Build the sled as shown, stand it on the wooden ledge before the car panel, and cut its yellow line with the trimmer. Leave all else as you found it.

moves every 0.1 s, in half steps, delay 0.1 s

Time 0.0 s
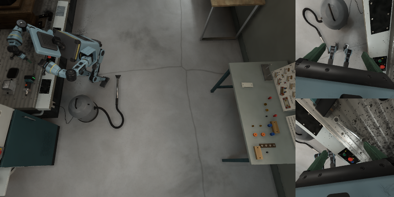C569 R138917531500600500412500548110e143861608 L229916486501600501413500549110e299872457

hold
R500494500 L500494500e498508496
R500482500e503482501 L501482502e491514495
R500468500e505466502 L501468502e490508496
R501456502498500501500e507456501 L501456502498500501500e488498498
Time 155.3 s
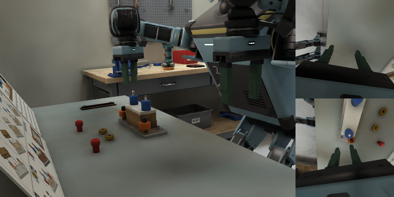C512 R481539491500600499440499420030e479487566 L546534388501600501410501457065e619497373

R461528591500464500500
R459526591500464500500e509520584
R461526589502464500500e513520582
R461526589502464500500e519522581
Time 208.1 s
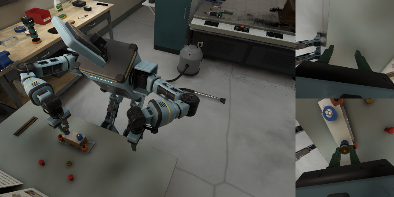C545 R382722407500600500439500421025e328662462 L487709376500600501459501409065e553673412

R501500499501606501500
R501500499500606500500e503484503
R501500499500606500500
R501498499500606500500e506480503
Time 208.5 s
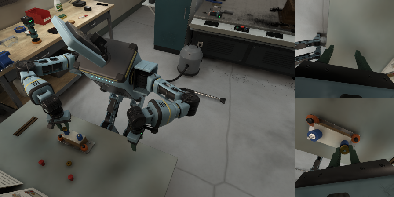C545 R382722407500600500401500489025e329659462 L487709376500600501459501409065e553673412

R501498499501604501500
R501498499501604501500
R500498500500606500500e510478501
R500498500500606503500
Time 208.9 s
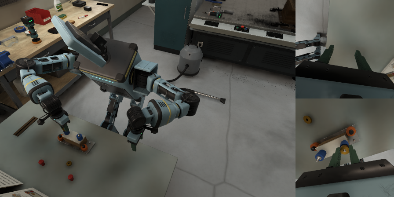C545 R382722407500600501423500564025e330656462 L487709376500600501459501409065e553673412

R500498500500606503500
R501498499500606500500e509480502
R501498499500606500500
R501498499501598501512
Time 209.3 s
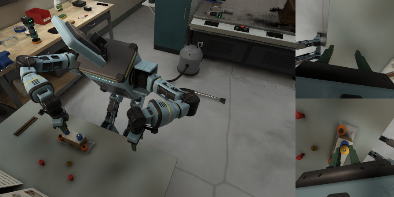C545 R382722407500600500493500600025e331651463 L487709376500600501459501409065e553673412

R500498500501562501500
R500498500500522500500
hold
R500500500500492500500
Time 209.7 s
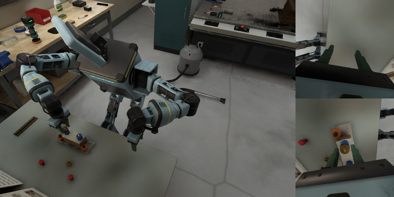C545 R382722407500600500539500592037e333649463 L487709376500600501459501409065e553673412

R500500500500454500500e499504499
R500500500500412500500
R500500500500394500500e491520498
R500502500500390500500
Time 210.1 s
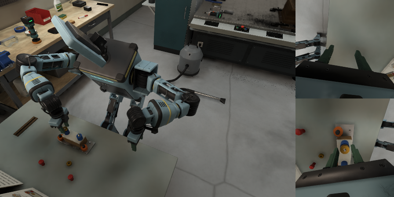C545 R382722407500600500506500600037e332650463 L487709376500600501459501409065e553673412

R500500500500390500500e491520498
R500500500501390499500
R499500499501390499500e496518496
R499502499499392499500
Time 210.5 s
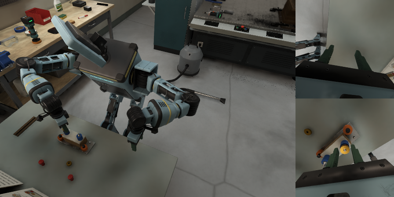C545 R382722407500600500430499571037e330655462 L487709376500600501459501409065e553673412

R500500500499392499500e494512500
R500500500500390500500
R501500499500390500500
R500502500500390500500e498516496
